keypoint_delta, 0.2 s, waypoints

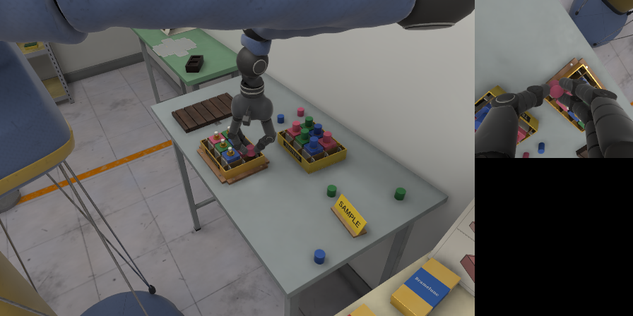R -10 628 788, -6 100 2, -96 -6 28, 12, tips 0 -17 176, 15 18 178, -15 18 178. Base. Camera 748, -5 65 76, 100 8 0

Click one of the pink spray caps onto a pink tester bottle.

R481499563488499504511500497t500516494i500488496m500484494 B500500500
